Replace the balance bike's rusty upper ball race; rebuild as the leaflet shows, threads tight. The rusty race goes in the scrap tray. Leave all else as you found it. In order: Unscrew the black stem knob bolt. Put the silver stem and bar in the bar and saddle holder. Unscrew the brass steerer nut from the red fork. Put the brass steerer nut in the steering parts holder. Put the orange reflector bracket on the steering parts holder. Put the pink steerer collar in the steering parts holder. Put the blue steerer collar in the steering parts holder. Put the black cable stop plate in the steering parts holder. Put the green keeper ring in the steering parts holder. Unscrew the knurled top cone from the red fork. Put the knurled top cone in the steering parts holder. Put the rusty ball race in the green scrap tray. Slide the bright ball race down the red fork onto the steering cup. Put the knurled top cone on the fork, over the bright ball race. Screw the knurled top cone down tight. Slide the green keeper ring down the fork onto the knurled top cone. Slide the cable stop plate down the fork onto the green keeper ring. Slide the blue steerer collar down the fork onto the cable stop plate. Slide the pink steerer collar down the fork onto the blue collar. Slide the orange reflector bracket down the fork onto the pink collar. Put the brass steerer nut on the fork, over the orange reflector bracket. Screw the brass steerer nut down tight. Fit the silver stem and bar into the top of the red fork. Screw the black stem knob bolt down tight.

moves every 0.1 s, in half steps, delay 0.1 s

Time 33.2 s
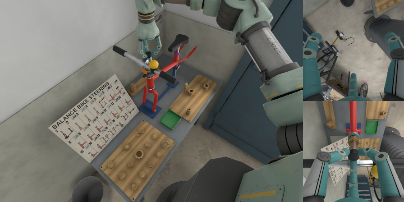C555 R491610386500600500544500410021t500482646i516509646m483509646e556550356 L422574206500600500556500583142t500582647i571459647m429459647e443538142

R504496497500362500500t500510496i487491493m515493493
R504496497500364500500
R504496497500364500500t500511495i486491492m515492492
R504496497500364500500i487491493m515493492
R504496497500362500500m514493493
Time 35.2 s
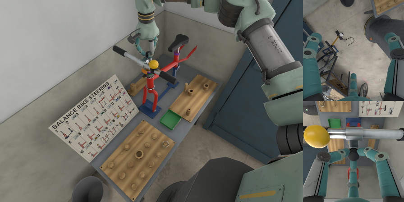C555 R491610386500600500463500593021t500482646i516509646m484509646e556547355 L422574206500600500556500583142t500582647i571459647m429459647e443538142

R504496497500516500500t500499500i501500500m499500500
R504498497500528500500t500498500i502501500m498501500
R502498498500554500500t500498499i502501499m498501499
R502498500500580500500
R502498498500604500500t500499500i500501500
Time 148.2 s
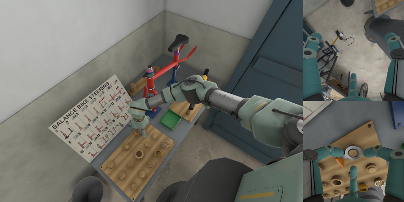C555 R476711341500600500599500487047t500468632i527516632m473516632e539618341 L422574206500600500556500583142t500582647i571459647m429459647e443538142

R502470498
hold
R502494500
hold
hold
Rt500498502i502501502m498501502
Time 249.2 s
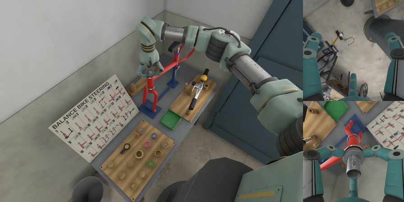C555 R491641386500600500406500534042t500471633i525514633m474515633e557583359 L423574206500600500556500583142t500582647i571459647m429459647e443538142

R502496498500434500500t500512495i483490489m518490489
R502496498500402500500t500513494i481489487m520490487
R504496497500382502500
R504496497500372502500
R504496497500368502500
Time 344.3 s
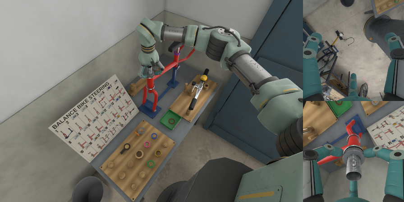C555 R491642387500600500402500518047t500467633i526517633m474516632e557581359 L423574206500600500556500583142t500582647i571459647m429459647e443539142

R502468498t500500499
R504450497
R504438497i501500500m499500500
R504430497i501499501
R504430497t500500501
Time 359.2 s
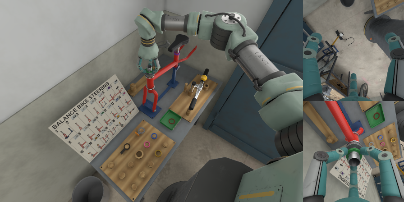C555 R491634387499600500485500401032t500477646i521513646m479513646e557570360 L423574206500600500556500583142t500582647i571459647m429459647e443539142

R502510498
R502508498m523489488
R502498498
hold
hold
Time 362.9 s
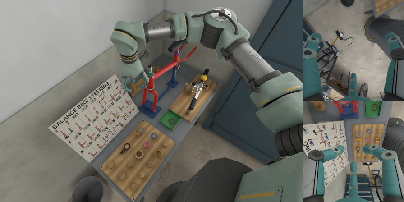C555 R475629354500600500537500407047t500468647i527516646m473516647e546565356 L422574206500600500556500583142t500582647i571459647m429459647e443538142

R471590433500456502500
R474598439500456502500
R476604445500456500500
R479608446500456500500
R479610448500454500500
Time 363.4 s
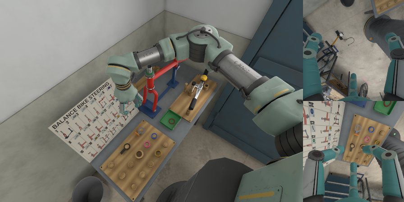C555 R468650340500600500565500424047t500468647i527516646m473516647e537577352 L422574206500600500556500583142t500582647i571459647m429459647e443538142

R477612449500454502500
R477612449500454502500
R479612448500456502500
R479612448500456502500
R479610448500456502500
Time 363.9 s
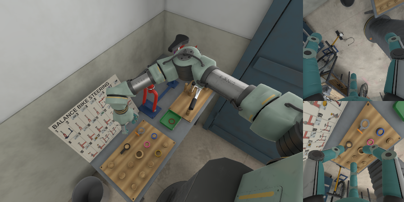C555 R463672329501600500585499448047t500468647i527516646m473516647e527591345 L422574206500600500556500583142t500582647i571459647m429459647e443539142

R479606450500458502500
R482600454500460500500
R485586464500468500500
R490572473500476502500
R496554486
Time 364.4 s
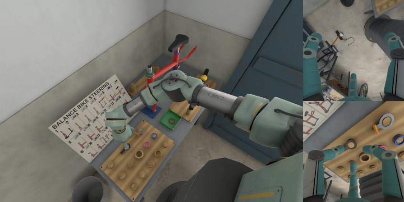C555 R457698318501600500598499480047t500468647i527516646m473516647e519606333 L422574205500600500556500583142t500582647i571459647m429459647e443538142

R501540494
R502520500
R504508499500500500500
hold
hold
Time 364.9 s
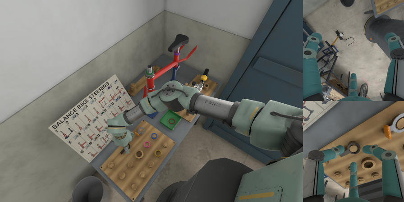C555 R456706316500600500599500485047t500468647i527516646m473516647e517612328 L422574205500600500556500583142t500582647i571459647m429459647e443538142

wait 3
R504496501
hold
hold
R502496502
hold
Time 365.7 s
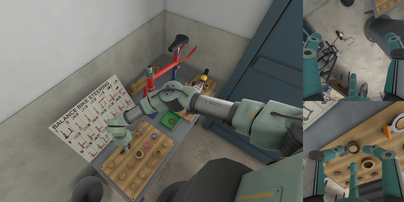C555 R457706316500600500599500485047t500468647i527516646m473516647e517612328 L422574205500600500556500583142t500582647i571459647m429459647e443538142

hold
hold
R504510499
R504522499500498500500
R506534499
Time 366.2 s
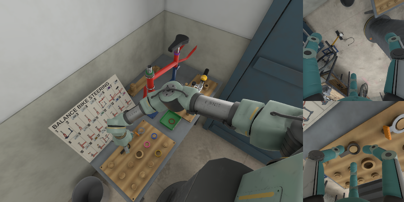C555 R457707316500600500599500485047t500468647i527516646m473516647e517612328 L422574205500600500556500583142t500582647i571459647m429459647e443538142

R504534499
R504530499
R504520499
R504512499
hold
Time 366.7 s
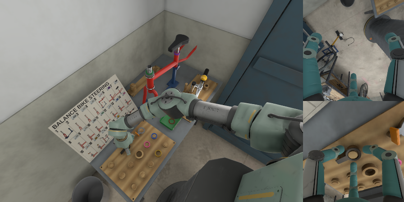C555 R457714316500600500599500486047t500468647i527516646m473516647e516617324 L422574205500600500556500583142t500582647i571459647m429459647e443538142

hold
Rt500504500i497498500m504498500
Rt500512500i490494500m510494500
Rt500509500i493496500m507496500
Rt500504499i495497499m506496498
R504496499t500507496i490494495m511494494
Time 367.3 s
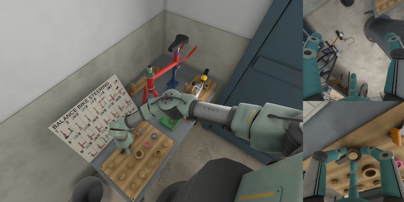C555 R457715316500600500599500486035t500475647i522513647m478513647e516618323 L422574205500600500556500583142t500582647i571459647m429459647e443538142

Rt500513494i483490491m517490491
Rt500514494
Rm515491493
Ri486491493m514492493
hold
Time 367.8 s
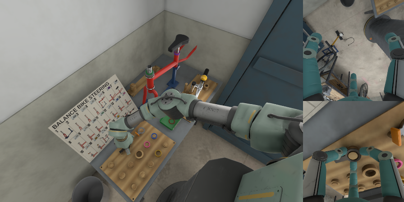C555 R457715316500600500599500486031t500475646i520512645m480511645e516618323 L422574205500600500556500583142t500582647i571459647m429459647e443538142

hold
R504488499t500515493i483489491m517490491
R504478499t500516493m518490491
R504464499i483488491
R502452502
R504438503m518489490
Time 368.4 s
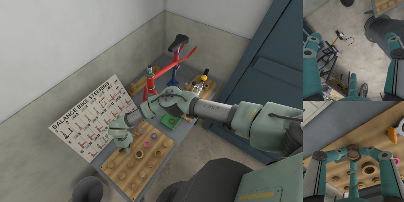C555 R457711316500600500599500486031t500476646i521512645m480512645e517616325 L422574205500600500556500583142t500582647i571459647m429459647e443538142

R507426509
R515410520
R521398536
R526388545
R529382551m517489491
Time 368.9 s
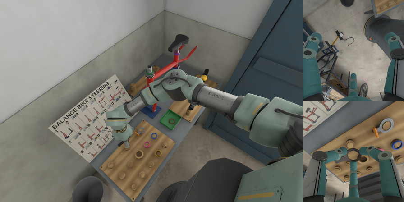C555 R459694320500600500599500486031t500476646i521512645m481512645e520604335 L422574205500600500556500583142t500582647i571459647m429459647e443538142

R529380551
R529380553
R529380551
R529380553
R529380553
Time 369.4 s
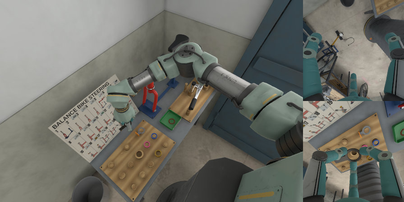C555 R464668332500600500599500486031t500476646i521512645m480511645e529587347 L422574205500600500556500583142t500582647i571459647m429459647e443539142

R529380553
R529380553
R530382555
R532386560
R535390566
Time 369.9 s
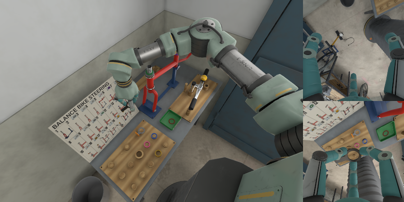C555 R470643343500600500599500486031t500476646i521512645m480511645e538570353 L422574206500600500556500583142t500582647i571459647m429459647e443539142

R540396573
R545404581
R549420592
R554436600i482488490m516488491
R557458607
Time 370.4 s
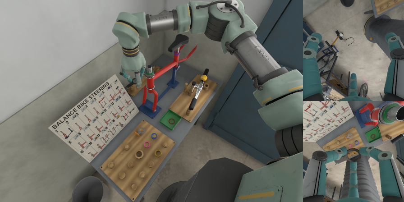C555 R478624358500600500599500486031t500476646i521512645m480511645e549558355 L422574206500600500556500583142t500582647i571459647m429459647e443539142

R559472611
R557488605502502500500
R549498592
R537516564
R523530539i483487491m517490492
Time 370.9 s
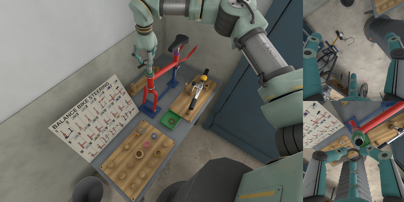C555 R490618383500600500599500485031t500476646i520512645m480511645e556556357 L423574206500600500556500583142t500582647i571459647m429459647e443539142

R510538515
R505534505
R502522498
hold
hold
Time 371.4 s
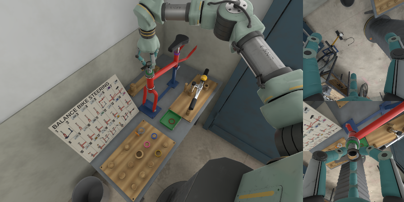C555 R492625387500600500599500485031t500476646i521511645m480511646e557560358 L422574206500600500556500583142t500582647i571459647m429459647e443539142

hold
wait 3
R501498496
hold
hold
hold
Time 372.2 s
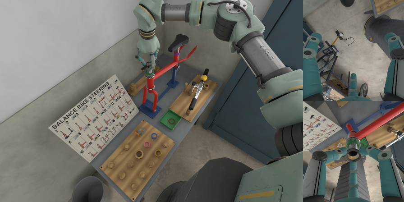C555 R492626386500600500599500485031t500476646i521511645m480511646e557560358 L423574206500600500556500583142t500582647i571459647m429459647e443539142

R504498497500498500500
R504500499500488500500t500516493m517488491
R502504500500478500500
R502508500500474500500
R502512498500476500500
R502512498
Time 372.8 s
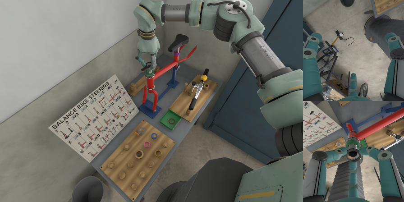C555 R492626387500600500600500495031t500476646i521511645m480511646e557561358 L423574206500600500556500583142t500582647i571459647m429459647e443539142

R502512498
R502510498
R502510498
R504510497
R504510497
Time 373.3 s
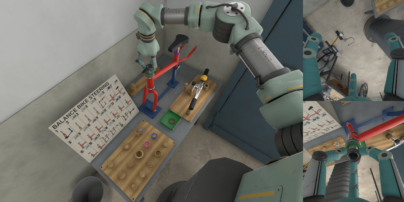C555 R492629386500600500600500501031t500476646i521511645m480511646e557562359 L423574206500600500556500583142t500582647i571459647m429459647e443539142

R504510497
R502512498
R502512498
R502512498
R502510498
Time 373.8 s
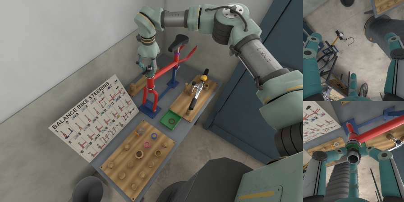C555 R492633386500600500600500501031t500476646i521511645m480511646e557564359 L423574206500600500556500583142t500582647i571459647m429459647e443539142

R504510497
R504510497
R504510497
R502510500
R502510500
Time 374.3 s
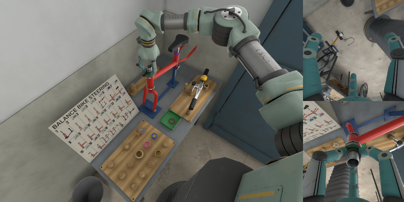C555 R492635386500600500600500501031t500476646i521511645m480511646e557565359 L423574206500600500556500583142t500582647i571459647m429459647e443539142

hold
R502498498
hold
hold
R504498499
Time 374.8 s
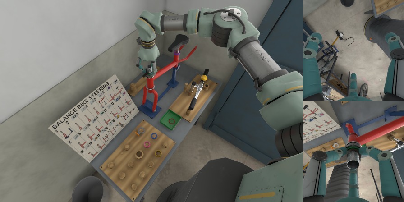C555 R492636386500600500600500501031t500476646i521511645m480511646e556566359 L423574206500600500556500583142t500582647i571459647m429459647e443539142

hold
hold
Rt500514494i486490493m515491493
Rt500506498i494496498m506496498
Rt500499500i501500500m499500500
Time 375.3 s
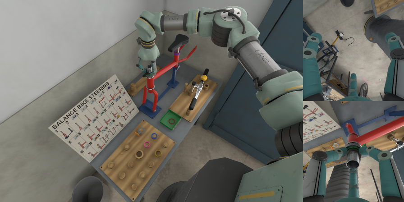C555 R492636386500600500600500501031t500476646i521511645m480511646e557566359 L423574206500600500556500583142t500582647i571459647m429459647e443539142

Rt500498500i502501500m498501500
Rt500497500i503501500m498501500
Rt500497500i503502500m497502500
Rt500497500
Ri502502500m497502500
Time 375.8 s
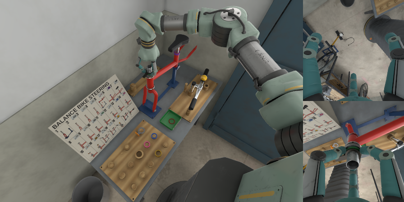C555 R492636386500600500600500501037t500472646i523512646m477512646e557566359 L423574206500600500556500583142t500582647i571459647m429459647e443539142

Ri502502500m498502500
Rt500499500m498502500
R502496498i502502501
R502486498
R502474498
R502454498t500499500
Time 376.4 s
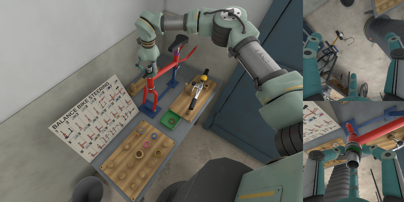C555 R492636386500600500600500501045t500469646i526515646m473515646e557566359 L423574206500600500556500583142t500582647i571459647m429459647e443539142

R504438497500498500500
R503424496
R503422492t500501500i499500500
R503434477t500503499i495497498m505498499
R505452459500502500500t500501500i499500500m501500500
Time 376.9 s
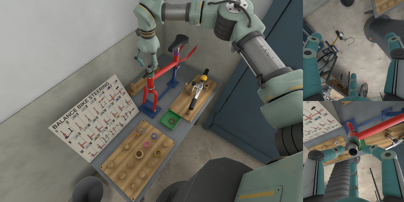C555 R492623386500600500600500502046t500469646i527516647m473515646e557559358 L423574206500600500556500583142t500582647i571459647m429459647e443538142

R509478430500504500500t500504499i494496498m506497498
R509500404t500499501i502501501m498501501
R511522386498506500500
R512538379498506500500
R511558384498506500500
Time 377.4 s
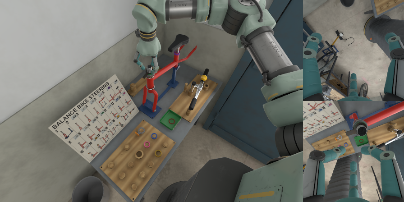C555 R493619371500600500600500500042t500470646i525514646m475514646e563556359 L423574206500600500556500583142t500582647i571459647m429459647e443539142

R510572392500506500500
R510590406498506500500
R507600420498506500500
R508612436498506500500
R505618449500506500500
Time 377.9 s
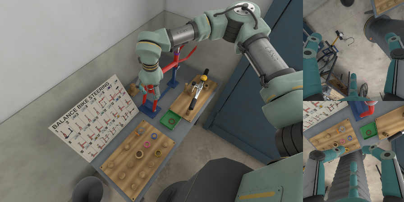C555 R494636349500600500600500495044t500470647i526515647m474515647e563564360 L422574206500600500556500583142t500582647i571459647m429459647e443538142

R507624461500506500500
R506626467500506500500
R504628471500506502500
R504626471500506502500
R504626471500506502500
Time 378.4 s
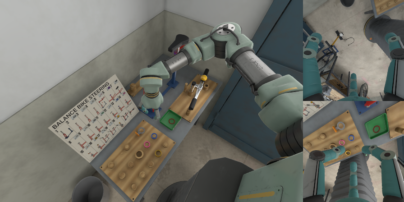C555 R495663340501600500600499491044t500470647i526515647m474515647e558580360 L422574206500600500556500583142t500582647i571459647m429459647e443538142

R504626471
R504626473500504500500e473578477
R504622473500504500500e472576473
R505608477500504502500e476566475
R504590483500504502500e483560476
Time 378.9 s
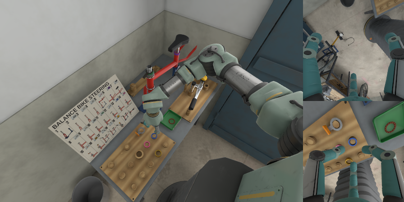C555 R495691334501600500599499487044t500470647i526515647m474515647e553597356 L422574206500600500556500583142t500582647i571459647m429459647e443538142

R503566490
R503548496
R502528498
hold
hold
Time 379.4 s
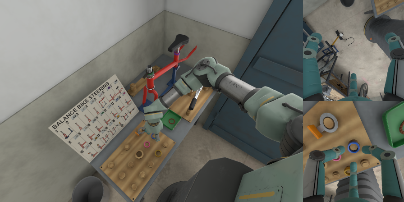C555 R496706332500600500599500485044t500470647i526515647m474515647e551607352 L422574206500600500556500583142t500582647i571459647m429459647e443539142

hold
R502508500
R502522500
R502532500
R502534500
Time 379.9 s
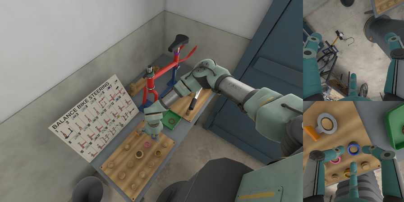C555 R496709332500600500599500485044t500470647i526515647m474515647e550608351 L422574206500600500556500583142t500582647i571459647m429459647e443538142

R502528500500500500500
R502522500
R502510500
hold
hold
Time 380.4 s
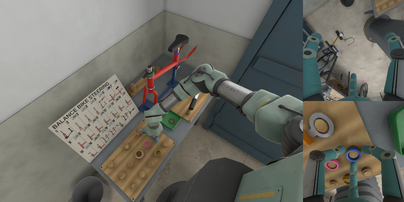C555 R496715332500600500599500485044t500470647i526515647m474515647e549613349 L422574206500600500556500583142t500582647i571459647m429459647e443539142

Rt500504500i496498500m504498500
Rt500512500i490494500m510494500
Rt500504499i495497499m505497499
Rt500502500i498499500m502499500
Rt500502499i497498499m502499499
Rt500509497i490494496m510494496
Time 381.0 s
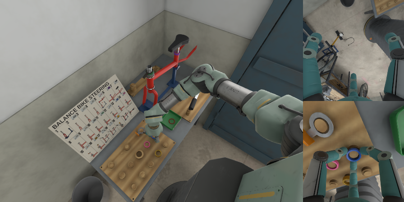C555 R496715332500600500599500485033t500475646i521512647m479512647e549613349 L422574206500600500556500583142t500582647i571459647m429459647e443538142

Rt500514495i483490492m516491492
Rt500515494i481489491m519489491
Rm518490491
Rt500512495i484491492m515491493
Rt500510496i487493494m512493494
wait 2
R502490498t500511495i485491492m514491493
R502480498t500512495i484491492m515491493
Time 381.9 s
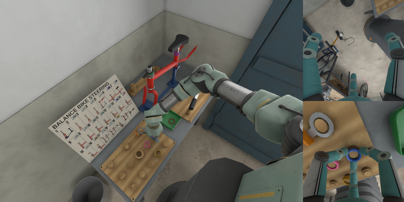C555 R496715332500600500599500485029t500478646i520512646m481511646e549613349 L422574206500600500556500583142t500582647i571459647m429459647e443539142

R502464500
R502452502
R503438504
R503426504
R501408510
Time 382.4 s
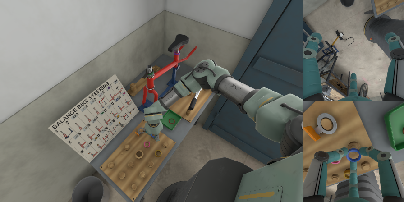C555 R496707332500600500599500485028t500478646i519512646m481511646e551608351 L422574206500600500556500583142t500582647i571459647m429459647e443538142

R500392516
R501378522
R499372524
R500370526
R500368526t500514494i483489491m518490491
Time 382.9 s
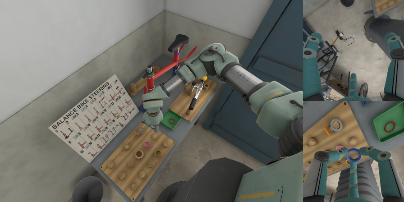C555 R495685336500600500599500485028t500478646i519512646m481511646e555594357 L422574206500600500556500583142t500582647i571459647m429459647e443538142

R501368526t500512495i485491492m516492492
R501368526e515418510
R500370526t500513495i484490492m516491492
R500370528t500512496i485491493m515491493
R500370532t500512495
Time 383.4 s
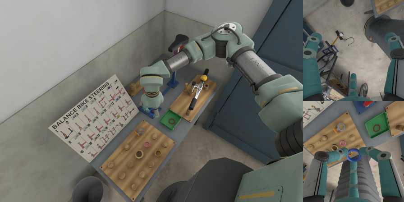C555 R495657341500600500599500485028t500478646i520511646m481511646e560576360 L422574206500600500556500583142t500582647i571459647m429459647e443539142

R499372538
R497378551
R496386563
R495400581
R495418598
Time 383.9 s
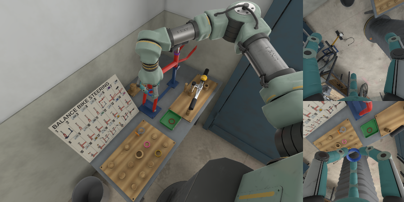C555 R494630351500600500599500485028t500478646i520511646m481511646e564562360 L423574206500600500556500583142t500582647i571459647m429459647e443539142

R493444612
R494466620
R494482620
R495494610
R497510581t500514494i482490491m517490491
